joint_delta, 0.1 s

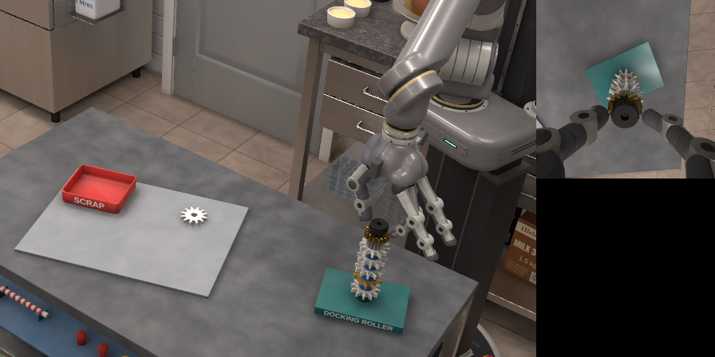R joints -41 20 -17 106 -11 65 -97, 518 226 210, 0 0 -100, -17 99 0, 39, tips 0 -32 176, 30 124 157, 0 30 178, -30 124 157. Torso joints 840. Camera 1533 1015 1154, -56 -60 -57, -78 62 10

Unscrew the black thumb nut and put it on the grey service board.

R465505459499515503742499t500500500i500500500m500500500r500500500
